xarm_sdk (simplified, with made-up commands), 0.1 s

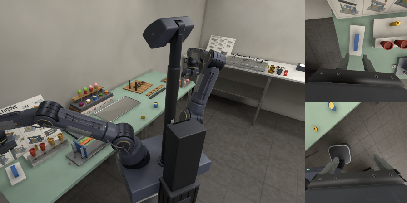R 387 -405 315, 0 0 -100, 0 -100 0, 110. L 283 741 129, 0 -1 -100, 33 -94 1, 41. Base. Camera -631 388 888, 77 -38 -50, -43 -90 3
right.set_servo_cartesian([386.5, -405.1, 315.3, 180.0, 0.1, 0.0])
right.set_gripper_position(850)
left.set_servo_cartesian([282.8, 740.8, 128.6, 179.7, 0.2, 19.5])
left.set_gripper_position(321)
base.move(0.0, 0.0, 0.0)

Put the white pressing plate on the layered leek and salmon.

right.set_servo_cartesian([386.6, -405.2, 315.3, 180.0, 0.1, 0.0])
left.set_servo_cartesian([283.3, 740.7, 125.0, 179.7, 0.1, 19.5])
base.move(0.0, 0.1, 0.0)
